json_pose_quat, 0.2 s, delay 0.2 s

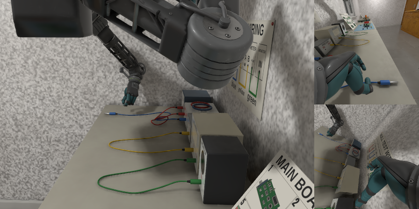R 390 -96 464, 8 -10 -99, 60 80 -3, 96, tips 15 -12 123, 21 106 124, 4 106 125, -13 107 122. L 244 538 55, -43 -1 -90, -3 100 0, 15, tips 17 -26 106, 17 -68 108, 6 -43 74, -10 -40 66. Base. Camera 59 -849 495, 25 92 -30, 97 -25 2
{"right": {"position": [0.390, -0.096, 0.464], "rotation": [0.056, 0.313, 0.947, -0.037], "gripper": 0.096, "thumb": [0.015, -0.012, 0.123], "index": [0.021, 0.106, 0.124], "middle": [0.004, 0.106, 0.125], "ring": [-0.013, 0.107, 0.122]}, "left": {"position": [0.244, 0.538, 0.055], "rotation": [0.218, 0.014, -0.976, 0.004], "gripper": 0.015, "thumb": [0.017, -0.026, 0.106], "index": [0.017, -0.068, 0.108], "middle": [0.006, -0.043, 0.074], "ring": [-0.010, -0.040, 0.066]}, "base": [0.000, 0.000, 0.000]}

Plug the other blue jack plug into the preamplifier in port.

{"left": {"position": [0.236, 0.545, 0.040], "rotation": [0.216, -0.137, -0.966, -0.029], "middle": [0.006, -0.043, 0.073]}}
